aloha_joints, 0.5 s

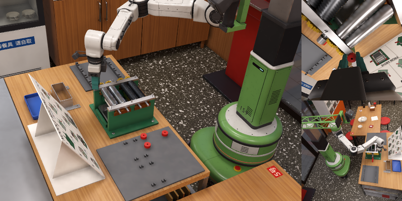R joints 49 85 -96 98 84 -85 -102, 891 -72 971, 0 0 -100, 48 88 0, 27. Torso joints 463. Base. Camera 1357 1220 1953, -40 -68 -61, -89 46 6
[0.858, 1.481, -1.669, 1.714, 1.464, -1.484, -1.772, 0.29, 0.463, 0.000, 0.000, 0.000]

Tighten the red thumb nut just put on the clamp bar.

[0.862, 1.420, -1.620, 1.714, 1.413, -1.542, -0.617, 0.20, 0.466, 0.000, 0.000, 0.000]
